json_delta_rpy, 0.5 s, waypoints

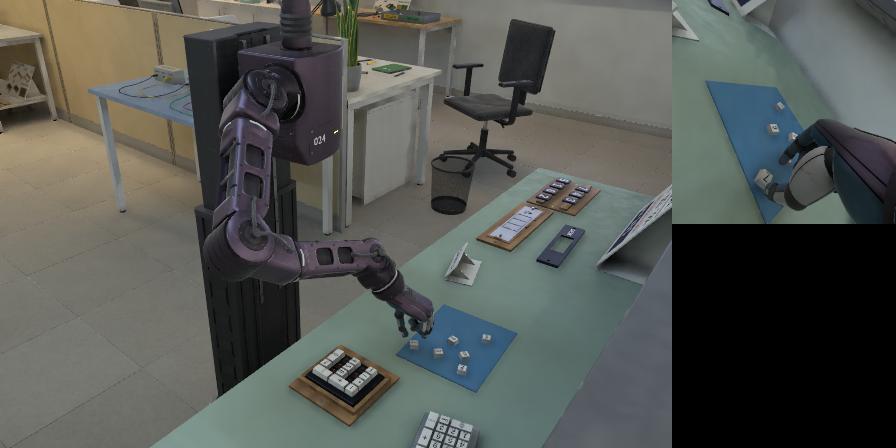R 405 -117 800, 4 1 -100, 91 41 4, 13, tips 13 21 104, 13 58 105, 6 37 62, -8 34 56, -18 33 50. Base. Camera 735 -940 1502, -47 75 -47, 85 53 1

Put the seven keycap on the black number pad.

{"arm": {"position": {"x": 0.0, "y": 1.6, "z": -22.2}, "thumb": {"thumb_x": 0.2, "thumb_y": 0.8, "thumb_z": -0.1}, "index": {"index_x": -0.5, "index_y": 0.6, "index_z": 0.4}, "middle": {"middle_x": 0.0, "middle_y": 0.0, "middle_z": 0.1}, "ring": {"ring_x": 0.0, "ring_y": -0.1, "ring_z": -0.1}, "little": {"little_x": 0.2, "little_y": 0.0, "little_z": 0.1}}}
